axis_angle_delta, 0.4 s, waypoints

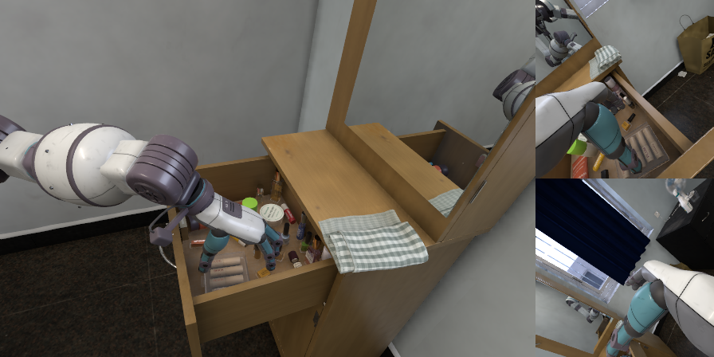R 770 -80 581, 8 99 -11, 99 -9 -9, 119, tips 21 -14 152, 30 130 154, 6 130 155. L 752 452 116, -1 0 -100, -83 -56 1, 110, tips 21 7 154, 30 -123 155, 6 -123 155. Camera 920 136 630, -28 72 -63, 91 42 8

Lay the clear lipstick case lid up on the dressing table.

right position: 0.0 0.0 0.0; thumb: 0.0 0.0 0.0
left position: -0.9 -2.1 -6.6; rotation: 0.41 -0.91 0.09 0.5; gripper: 11.0; thumb: 0.0 0.0 0.0; index: 0.0 0.0 0.0; middle: 0.0 0.0 0.0
